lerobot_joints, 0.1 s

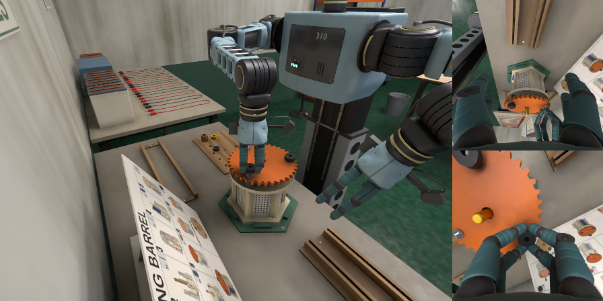R joints 88 -12 -93 66 -91 86 -159, 426 145 198, 1 2 -100, 55 84 2, 0, tips 19 -8 130, 19 8 130, -19 7 130, -19 -7 130. L joints 84 109 -91 130 -71 71 27, 319 330 215, 7 -42 -91, 98 17 0, 112, tips 19 66 131, 19 -66 131, -19 -66 131, -19 66 131. Torso joints 736. Base. Camera 704 511 538, -42 -73 -54, -86 50 -1
{"right_j1.pos": 88.1, "right_j2.pos": -11.8, "right_j3.pos": -92.6, "right_j4.pos": 66.3, "right_j5.pos": -91.0, "right_j6.pos": 86.0, "right_j7.pos": -158.5, "right_grip.pos": 0, "right_thumb_x.pos": 19.3, "right_thumb_y.pos": -7.6, "right_thumb_z.pos": 130.5, "right_index_x.pos": 18.6, "right_index_y.pos": 8.3, "right_index_z.pos": 130.2, "right_middle_x.pos": -18.6, "right_middle_y.pos": 7.2, "right_middle_z.pos": 130.2, "right_ring_x.pos": -18.6, "right_ring_y.pos": -7.4, "right_ring_z.pos": 130.2, "left_j1.pos": 84.4, "left_j2.pos": 108.8, "left_j3.pos": -91.2, "left_j4.pos": 130.3, "left_j5.pos": -70.6, "left_j6.pos": 71.4, "left_j7.pos": 26.8, "left_grip.pos": 100, "left_thumb_x.pos": 18.7, "left_thumb_y.pos": 66.3, "left_thumb_z.pos": 131.1, "left_index_x.pos": 18.6, "left_index_y.pos": -66.1, "left_index_z.pos": 130.9, "left_middle_x.pos": -18.6, "left_middle_y.pos": -66.2, "left_middle_z.pos": 131.3, "left_ring_x.pos": -18.6, "left_ring_y.pos": 66.4, "left_ring_z.pos": 131.0, "t1.pos": 736.2, "forward.pos": 0.0, "left.pos": 0.0, "turn_left.pos": 0.0}

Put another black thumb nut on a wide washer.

{"right_j1.pos": 87.4, "right_j2.pos": -11.6, "right_j3.pos": -93.1, "right_j4.pos": 66.3, "right_j5.pos": -91.5, "right_j6.pos": 85.2, "right_j7.pos": -158.7, "right_grip.pos": 0, "right_thumb_x.pos": 19.0, "right_thumb_y.pos": -6.9, "right_thumb_z.pos": 130.3, "right_index_x.pos": 18.6, "right_index_y.pos": 9.2, "right_index_z.pos": 130.1, "right_middle_x.pos": -18.6, "right_middle_y.pos": 8.2, "right_middle_z.pos": 130.2, "right_ring_x.pos": -18.6, "right_ring_y.pos": -6.7, "right_ring_z.pos": 130.6, "left_j1.pos": 84.4, "left_j2.pos": 108.9, "left_j3.pos": -91.2, "left_j4.pos": 130.3, "left_j5.pos": -70.6, "left_j6.pos": 71.4, "left_j7.pos": 26.7, "left_grip.pos": 100, "left_thumb_x.pos": 18.7, "left_thumb_y.pos": 65.7, "left_thumb_z.pos": 131.0, "left_index_x.pos": 18.6, "left_index_y.pos": -66.2, "left_index_z.pos": 130.9, "left_middle_x.pos": -18.6, "left_middle_y.pos": -66.3, "left_middle_z.pos": 131.5, "left_ring_x.pos": -18.6, "left_ring_y.pos": 66.3, "left_ring_z.pos": 131.1, "t1.pos": 736.2, "forward.pos": 0.0, "left.pos": -0.1, "turn_left.pos": 0.0}
